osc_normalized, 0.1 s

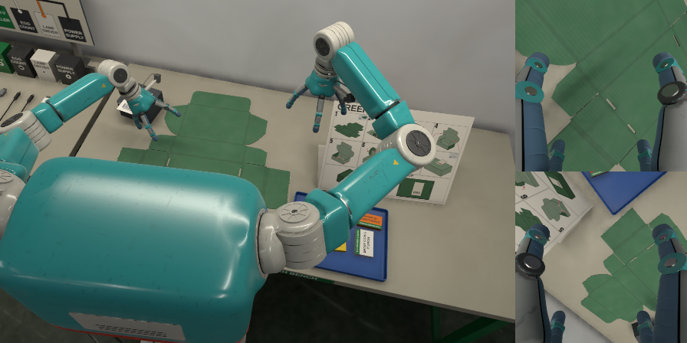R 479 -325 1198, 0 0 -100, 0 100 0, 126, tips 0 -73 123, 72 0 123, 0 72 123, -72 0 123. L 557 146 982, 5 -45 -89, 10 -89 45, 126, tips 0 73 123, 73 0 123, 0 -73 123, -73 0 123. Base. Camera -296 -197 1983, 57 1 -82, 10 -99 6

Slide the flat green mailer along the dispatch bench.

[0.000, 0.000, 0.000, 0.000, 0.000, 0.000, -1.00, 0.000, 0.000, 0.000, 0.000, 0.000, 0.000, 0.000, 0.000, 0.000, 0.000, 0.000, 0.000, -0.001, 0.011, -0.038, 0.000, 0.000, 0.000, -1.00, 0.000, 0.000, 0.000, 0.000, 0.000, 0.000, 0.000, 0.000, 0.000, 0.000, 0.000, 0.000, 0.000, 0.000, 0.000]
